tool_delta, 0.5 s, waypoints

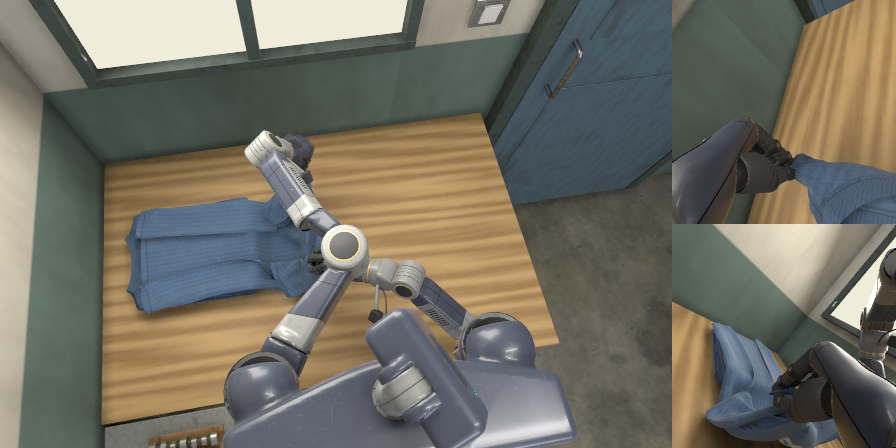R -27 1157 365, -56 81 19, -77 -59 26, 1, tips 14 41 124, 22 53 127, 5 60 123, -12 56 120, -27 53 109. L -79 1146 643, -9 100 -2, -61 -7 -79, 0, tips 15 -44 125, 23 -53 127, 6 -46 125, -13 -47 122, -27 -49 110. Base. Camera 1314, 1 92 39, 100 -2 0

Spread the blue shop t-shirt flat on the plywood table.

R518524518500500500499t506537479i497475487m500494497r500500500l500500500 L478526504500500500500t506461478i495526487m499510494r500500500l500499500 B502466501
